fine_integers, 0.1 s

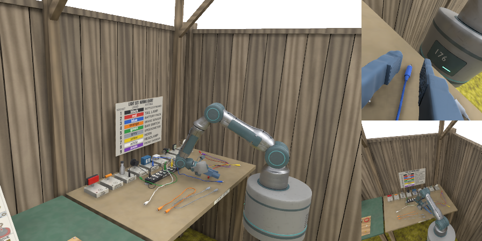R 369 -12 892, -83 -43 -35, -50 86 13, 34. Base. Camera -196 1503 1619, 48 -85 -23, -87 -50 5
36945,-1159,89183,5839,-18431,2284,3357,0,0,0

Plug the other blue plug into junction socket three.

36448,-1993,88381,5751,-18454,2228,1557,-6,6,2
